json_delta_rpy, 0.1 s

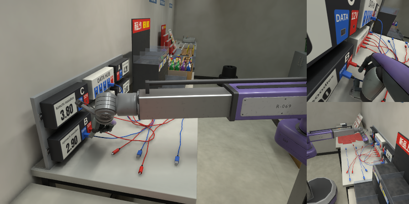R 838 -252 912, 43 -12 -89, -36 -93 -5, 6, tips 17 30 104, 18 67 105, 6 35 84, -9 32 78, -18 32 70. Base. Camera 758 489 1354, -19 -90 -39, -98 20 2

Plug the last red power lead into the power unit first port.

{"arm": {"position": {"x": -7.8, "y": 5.1, "z": 4.0}, "rotation": {"roll": -0.4, "pitch": -0.3, "yaw": 3.5}, "grip": 0.07, "middle": {"middle_x": -0.2, "middle_y": 0.4, "middle_z": 1.4}}}
